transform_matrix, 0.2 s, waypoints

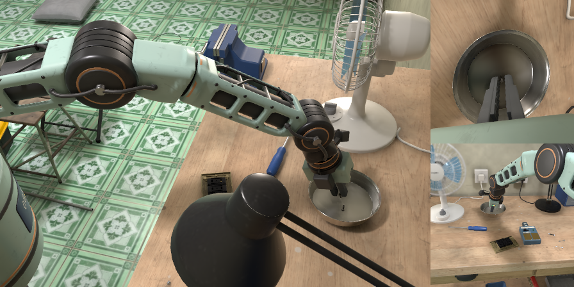R 773 -365 19, 35 -18 -92, 53 -77 35, 9. Camera 269 -783 775, 32 65 -69, 87 -49 -5
matrix: 0.775 0.529 0.346 0.773 0.607 -0.775 -0.176 -0.365 0.175 0.347 -0.922 0.019; gripper: 0.009

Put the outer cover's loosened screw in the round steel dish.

matrix: 0.775 0.528 0.347 0.773 0.607 -0.775 -0.177 -0.365 0.175 0.348 -0.921 0.020; gripper: 0.014
